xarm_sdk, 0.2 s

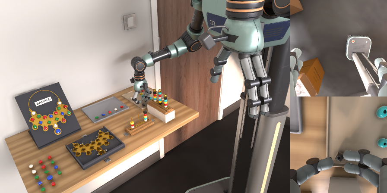R 349 -411 30, -1 0 -100, -88 -47 0, 16, tips 0 -17 129, 12 16 131, -12 16 131. L 349 383 496, 0 0 -100, 0 -100 0, 126, tips 0 75 145, 12 -74 147, -12 -74 147. Base. Camera 630 745 739, -22 -84 -49, -95 29 -8
right.set_servo_cartesian([348.9, -411.3, 30.0, 179.7, 0.2, -62.2])
right.set_gripper_position(107)
right.move_thumb(0.0, -17.1, 129.2)
right.move_index(11.5, 15.5, 130.5)
right.move_middle(-11.5, 16.2, 130.6)
left.set_servo_cartesian([348.5, 383.3, 495.8, 180.0, 0.1, 0.0])
left.set_gripper_position(850)
left.move_thumb(0.0, 75.1, 145.4)
left.move_index(11.5, -74.1, 146.5)
left.move_middle(-11.5, -74.1, 146.5)
base.move(0.0, 0.0, 0.0)

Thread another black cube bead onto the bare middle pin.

right.set_servo_cartesian([347.1, -412.3, 29.0, 179.7, 0.2, -63.8])
right.set_gripper_position(106)
right.move_thumb(0.0, -17.5, 129.7)
right.move_index(11.5, 15.8, 130.7)
right.move_middle(-11.5, 16.1, 130.7)
left.set_servo_cartesian([348.8, 383.7, 495.6, 180.0, 0.1, 0.0])
base.move(0.1, 0.0, 0.0)
